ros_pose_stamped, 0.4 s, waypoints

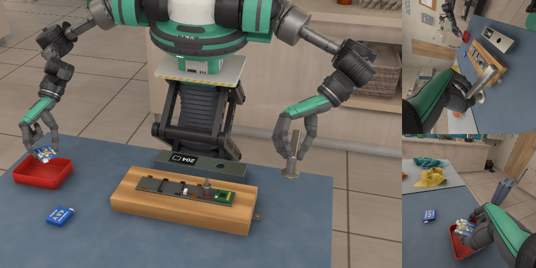R 547 -267 90, 32 38 -87, 76 -64 0, 23, tips 18 22 125, 17 74 125, 7 46 63, -10 43 56, -22 42 51. L 540 363 194, 49 0 -87, -2 100 -1, 15, tips 15 -32 124, 21 -61 125, 4 -62 126, -12 -52 120, -28 -57 109. Base. Camera 1385 382 752, -82 -22 -53, -27 96 1
right_pose: {position: {x: 0.5466, y: -0.2673, z: 0.0905}, orientation: {x: -0.876, y: -0.407, z: -0.234, w: 0.109}}
right_gripper: {position: 0.0226}
right_thumb: {thumb_x: 0.0180, thumb_y: 0.0220, thumb_z: 0.1245}
right_index: {index_x: 0.0169, index_y: 0.0735, index_z: 0.1255}
right_middle: {middle_x: 0.0069, middle_y: 0.0455, middle_z: 0.0626}
right_ring: {ring_x: -0.0099, ring_y: 0.0428, ring_z: 0.0560}
right_little: {little_x: -0.0220, little_y: 0.0420, little_z: 0.0506}
left_pose: {position: {x: 0.5396, y: 0.3634, z: 0.1944}, orientation: {x: -0.008, y: 0.967, z: 0.000, w: 0.256}}
left_gripper: {position: 0.0145}
left_thumb: {thumb_x: 0.0146, thumb_y: -0.0317, thumb_z: 0.1244}
left_index: {index_x: 0.0212, index_y: -0.0609, index_z: 0.1255}
left_middle: {middle_x: 0.0038, middle_y: -0.0616, middle_z: 0.1257}
left_ring: {ring_x: -0.0123, ring_y: -0.0516, ring_z: 0.1195}
left_little: {little_x: -0.0278, little_y: -0.0573, little_z: 0.1090}
base: {forward: 0.0000, left: 0.0000, turn_left: 0.000}

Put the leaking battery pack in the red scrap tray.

right_pose: {position: {x: 0.5514, y: -0.2660, z: 0.0746}, orientation: {x: -0.876, y: -0.407, z: -0.234, w: 0.109}}
right_gripper: {position: 0.0076}
right_thumb: {thumb_x: 0.0206, thumb_y: 0.0502, thumb_z: 0.1162}
right_index: {index_x: 0.0193, index_y: 0.0446, index_z: 0.1163}
right_middle: {middle_x: 0.0069, middle_y: 0.0455, middle_z: 0.0625}
right_ring: {ring_x: -0.0100, ring_y: 0.0431, ring_z: 0.0559}
right_little: {little_x: -0.0216, little_y: 0.0421, little_z: 0.0505}
left_pose: {position: {x: 0.5395, y: 0.3634, z: 0.1951}, orientation: {x: -0.008, y: 0.967, z: 0.000, w: 0.255}}
left_gripper: {position: 0.0000}
left_thumb: {thumb_x: 0.0156, thumb_y: -0.0537, thumb_z: 0.1164}
left_index: {index_x: 0.0203, index_y: -0.0461, index_z: 0.1201}
left_middle: {middle_x: 0.0045, middle_y: -0.0516, middle_z: 0.1213}
left_ring: {ring_x: -0.0122, ring_y: -0.0518, ring_z: 0.1197}
left_little: {little_x: -0.0278, little_y: -0.0578, little_z: 0.1090}
base: {forward: 0.0000, left: -0.0001, turn_left: 0.000}
